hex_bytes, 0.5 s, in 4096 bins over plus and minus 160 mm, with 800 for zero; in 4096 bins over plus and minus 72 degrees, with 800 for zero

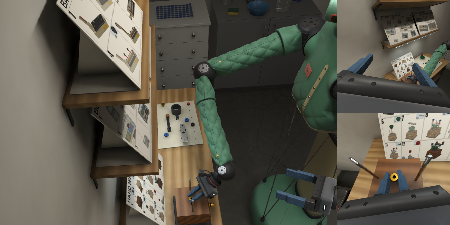R 36 1368 775, -74 62 -26, -33 0 95, 21. L 285 811 496, -87 16 47, 49 35 80, 110. Base. Camera 1495, -4 72 70, 100 5 0

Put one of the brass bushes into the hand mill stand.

7DC7F5810800800800FEF804803801800800800000800800800
